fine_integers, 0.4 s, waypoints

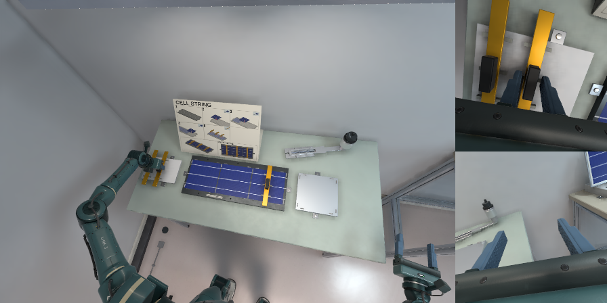R 571 -477 159, 99 8 -13, 8 -100 -4, 82. L 480 605 42, 19 5 -98, 24 -97 0, 30. Base. Camera 285 -49 1070, 35 31 -88, 43 -89 -14
57053,-47694,15884,-22992,-519,-20160,8211,48028,60526,4179,-30752,-3723,-3117,3018,0,0,0

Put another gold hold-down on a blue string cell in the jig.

57048,-47693,15887,-22993,-347,-20116,8211,47970,60540,4158,-30806,-3778,-3268,18,14,-30,3
